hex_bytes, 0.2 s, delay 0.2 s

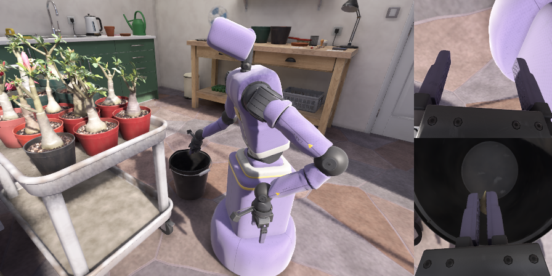R -84 729 1221, -31 88 35, 75 0 67, 8. L 197 660 562, 1 100 0, -15 0 99, 68. Camera 1061, 1 45 89, 100 -2 0

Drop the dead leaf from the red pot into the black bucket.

8067FA803800800800E298017FC803800800800000
